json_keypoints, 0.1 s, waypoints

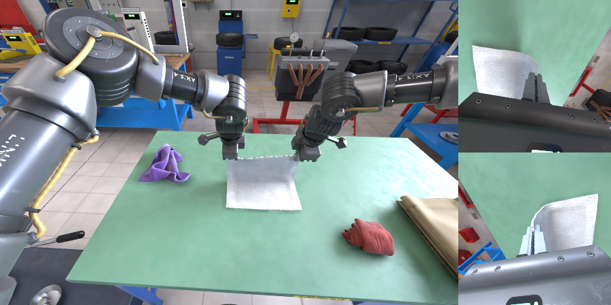R 595 -249 944, 33 -1 -94, -94 5 -33, 3. L 603 -7 945, 33 -2 -94, 94 -4 33, 2. Base. Head 0 42. Camera 133 0 1382, 74 0 -67, 0 -100 0
{"right": {"points": [555.7, -247.7, 1057.6, 606.0, -249.8, 948.0, 584.5, -248.8, 940.5]}, "left": {"points": [562.5, -5.2, 1058.3, 613.1, -7.9, 949.0, 592.0, -7.0, 941.5]}, "base": [0.0, 0.0, 0.000], "head": [-0.001, 0.732]}

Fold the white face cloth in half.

{"right": {"points": [539.8, -248.7, 1053.9, 589.5, -250.8, 944.3, 570.7, -249.9, 937.6]}, "left": {"points": [542.5, -5.4, 1053.9, 594.8, -8.0, 945.5, 576.1, -7.2, 938.3]}, "base": [-0.1, 0.0, 0.000]}
